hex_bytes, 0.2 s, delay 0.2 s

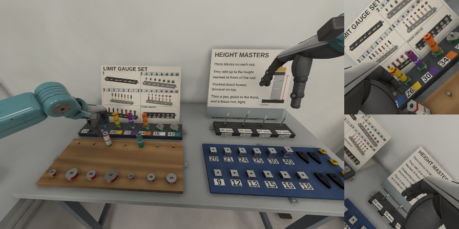R 273 159 319, 0 100 0, -5 0 100, 96, tips 15 -12 123, 21 106 124, 4 106 125. L -273 368 407, 0 100 1, -5 1 -100, 24, tips 15 -20 124, 15 -74 125, 7 -43 74. Base. Camera 462, 0 59 81, 100 0 0

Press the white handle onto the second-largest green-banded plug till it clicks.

800800800800800800000800800800800800800800800800805801894800800800CBE8007CE800800833800800800800800800800
